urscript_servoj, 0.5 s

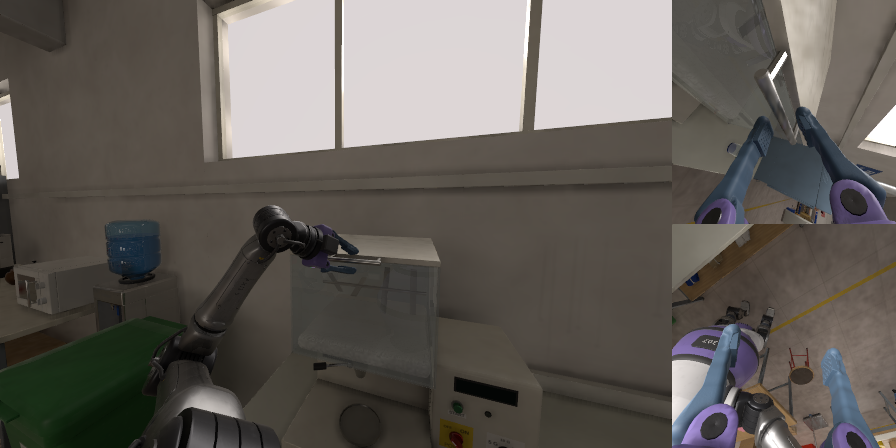R joints 157 38 -125 88 -42 105 -139, 409 -260 1383, 0 0 -100, 0 -100 0, 100. L joints 144 113 -85 129 -103 88 -52, 332 549 1343, 88 24 -42, 33 33 88, 31. Torso joints 316. Camera 79 83 1472, 42 90 -8, 91 -42 0
servoj([2.7319, 0.6597, -2.1815, 1.5415, -0.7333, 1.8255, -2.4329]) # right
rq_move(0) # right
servoj([2.5147, 1.9680, -1.4839, 2.2589, -1.7978, 1.5378, -0.9120]) # left
rq_move(177) # left
set_torso([0.316])

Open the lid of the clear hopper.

servoj([2.5106, 1.9686, -1.4880, 2.2583, -1.8014, 1.5308, -0.9116]) # left
rq_move(255) # left
